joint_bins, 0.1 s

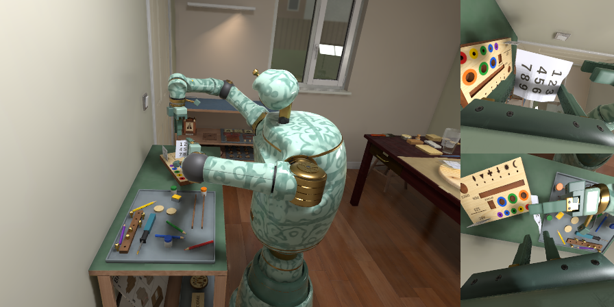R joints 133 58 -107 104 -112 121 -19, 460 -315 296, 1 -1 -100, -38 92 -1, 24. L joints 100 -16 -117 85 135 40 30, 416 -325 207, 29 -95 -6, -7 -8 99, 83. Torso joints 298. Base. Camera 367 873 735, -11 -90 -41, -99 10 6

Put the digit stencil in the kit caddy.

128 128 128 128 128 128 128 57 125 127 131 127 131 134 122 191 128 128 128 128
